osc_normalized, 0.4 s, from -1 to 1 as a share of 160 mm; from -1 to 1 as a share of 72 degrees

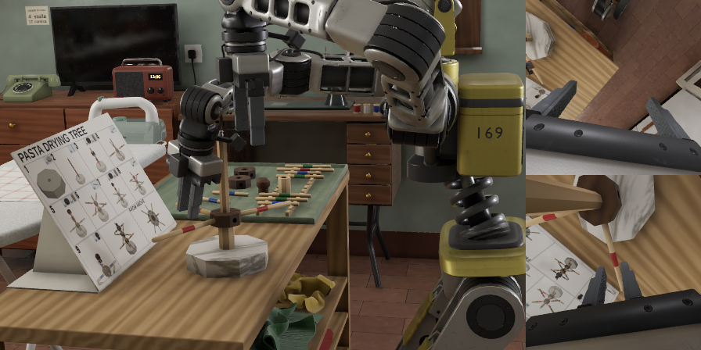R 482 117 938, 22 -13 -97, -77 59 -26, 24. L 300 345 1135, 0 0 -100, -42 91 0, 110. Base. Camera -19 1634 1391, 22 -95 -24, -98 -22 -4

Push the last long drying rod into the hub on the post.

[0.000, 0.009, 0.023, 0.000, 0.000, 0.000, 0.57, 0.000, 0.000, 0.000, 0.000, 0.000, 0.000, -1.00, 0.000, 0.000, 0.000]
